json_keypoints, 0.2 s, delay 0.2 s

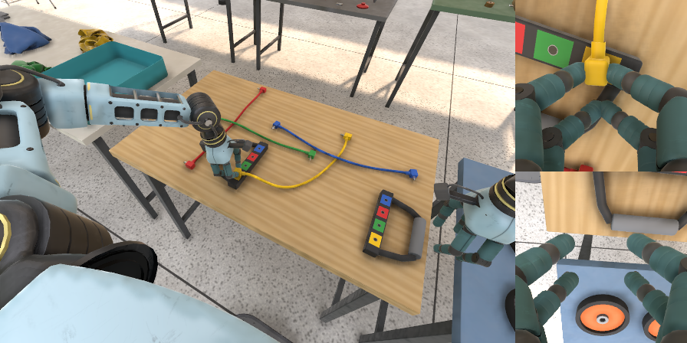R 453 -191 162, 0 0 -100, 99 11 0, 41, tips 19 -28 131, 19 28 131, -19 29 130, -19 -29 131. L 444 322 50, 12 -15 -98, -95 -32 -7, 10, tips 19 9 128, 19 -17 130, -19 -4 130, -19 5 130. Base. Camera 119 39 589, 53 31 -79, 51 -86 0
{"right": {"points": [453.0, -191.2, 281.9, 422.9, -194.4, 161.9, 483.0, -187.7, 161.9], "thumb": [18.6, -28.5, 131.0], "index": [18.6, 28.2, 131.0], "middle": [-18.6, 28.8, 130.5], "ring": [-18.6, -28.6, 130.6]}, "left": {"points": [429.5, 340.1, 167.5, 429.5, 317.1, 48.8, 458.0, 326.6, 50.8], "thumb": [18.7, 9.5, 128.2], "index": [18.6, -16.9, 130.2], "middle": [-18.6, -4.0, 130.2], "ring": [-18.6, 4.5, 130.3]}, "base": [0.0, 0.0, 0.000]}

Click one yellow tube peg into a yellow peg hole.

{"right": {"points": [453.0, -191.1, 281.7, 422.8, -194.2, 161.7, 483.2, -187.5, 161.7], "thumb": [18.6, -28.2, 130.8], "index": [18.6, 28.0, 130.8], "middle": [-18.6, 28.4, 130.4], "ring": [-18.6, -28.8, 130.7]}, "left": {"points": [429.7, 340.1, 162.4, 427.3, 316.2, 43.5, 460.7, 327.4, 45.8], "thumb": [18.6, 12.8, 128.4], "index": [18.6, -20.3, 130.5], "middle": [-18.6, -7.6, 130.5], "ring": [-18.6, 8.2, 130.5]}}
